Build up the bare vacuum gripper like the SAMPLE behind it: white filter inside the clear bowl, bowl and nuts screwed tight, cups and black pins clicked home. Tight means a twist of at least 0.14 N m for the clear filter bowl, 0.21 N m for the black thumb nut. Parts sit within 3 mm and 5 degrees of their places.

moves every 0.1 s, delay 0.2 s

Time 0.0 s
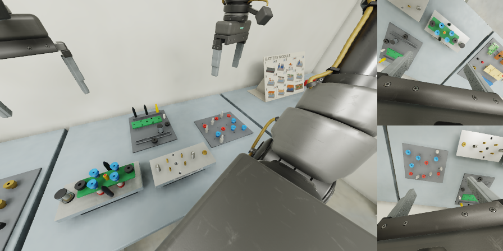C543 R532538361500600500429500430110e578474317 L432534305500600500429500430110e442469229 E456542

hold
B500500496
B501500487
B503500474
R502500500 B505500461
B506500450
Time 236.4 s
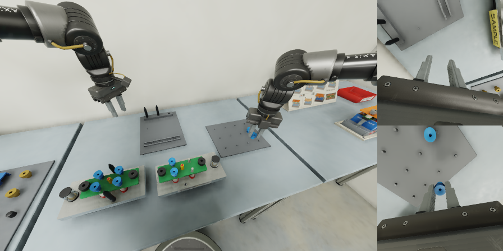C543 R567603343500600500596500471022e613514306 L428581356500600500459500409034e396500303 E501543

R450487477
R451487477
R451487477
R451488477e462487506
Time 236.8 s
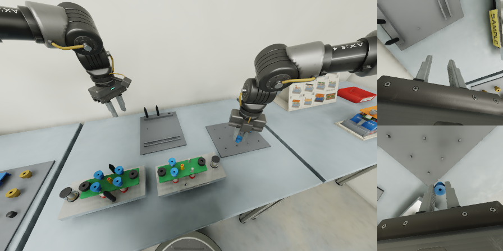C543 R546598333500600500596500471022e600508310 L428581356500600500459500409034e396500303 E501543

R451488477e460486504
R451487478
R452487478
R452488477
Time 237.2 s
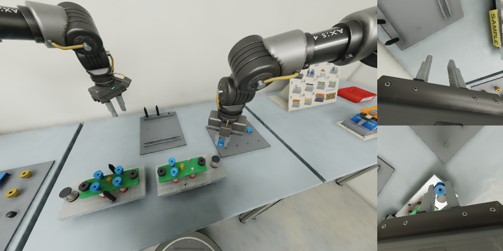C543 R526592323500600500596500471022e583502312 L428581356500600500459500409034e396500303 E501543

R452489477500500500500
R454493479
R468505485
R483515492e482507504
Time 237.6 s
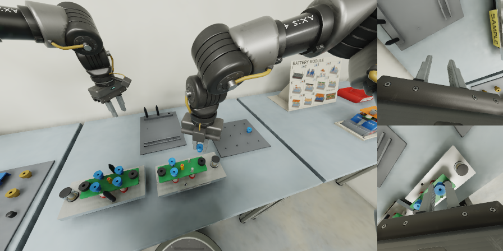C543 R504588313501600500596500471022e565499312 L428581356500600500459500409034e396500303 E501543

R495513498
R500505500
hold
hold
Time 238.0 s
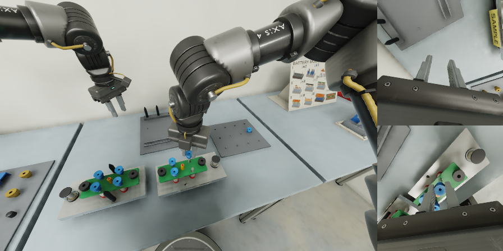C543 R501592312500600500596500471022e560501312 L428581356500600500459500409034e396500303 E501543

R500503500499500499500
R501507500499500497500
R501507500
R500505500
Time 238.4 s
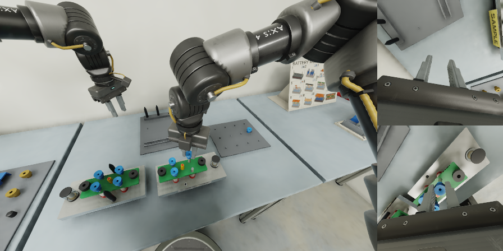C543 R501593312502600499596498471022e559502313 L428581356500600500459500409034e396500303 E501543

R500505500
R501506500
R501504500
hold
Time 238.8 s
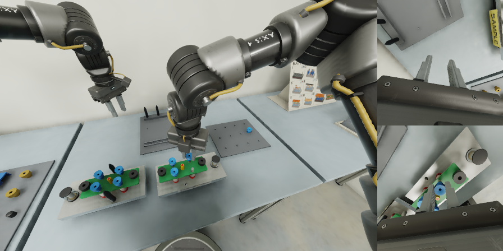C543 R501596312503600499596497471022e558503314 L428581356500600500459500409034e396500303 E501543

hold
hold
R500502500
R500505500
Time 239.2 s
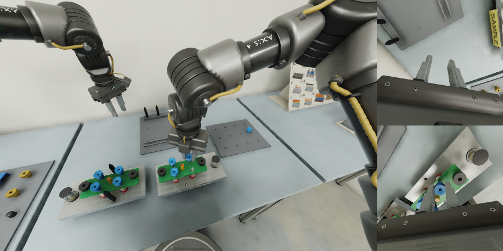C543 R501596312503600499596497471022e558504314 L428581356500600500459500409034e396500303 E501543

R500506500
R500507500
hold
hold
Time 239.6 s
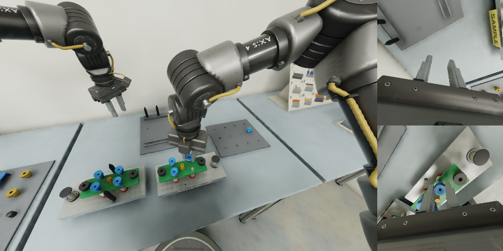C543 R501597312503600500596497471022e557504315 L428581356500600501459500409034e396500303 E501543

R500501500
R500497500
R501496500
hold
